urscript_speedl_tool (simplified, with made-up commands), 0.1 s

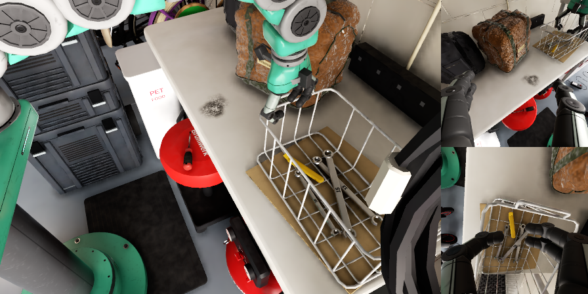R 120 437 468, 12 98 14, 74 -18 64, 31, tips 0 -24 130, 12 24 131, -12 23 131. L -209 315 789, 82 57 -8, -19 13 -97, 126, tips 0 75 145, 12 -74 147, -12 -74 147. Camera 1385, -4 76 65, 100 5 0

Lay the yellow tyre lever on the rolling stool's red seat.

right: speedl(in_tool([-0.078, 0.020, 0.137, 0.30, 0.16, -0.02]), a=5)
right: rq_move(192)
right: set_thumb([0.000, 0.000, 0.000])
right: set_index([0.000, 0.000, 0.000])
right: set_middle([0.000, 0.000, 0.000])
left: speedl(in_tool([-0.001, -0.001, -0.001, 0.00, 0.00, 0.00]), a=5)
left: rq_move(0)
left: set_thumb([0.000, 0.000, 0.000])
left: set_index([0.000, 0.000, 0.000])
left: set_middle([0.000, 0.000, 0.000])
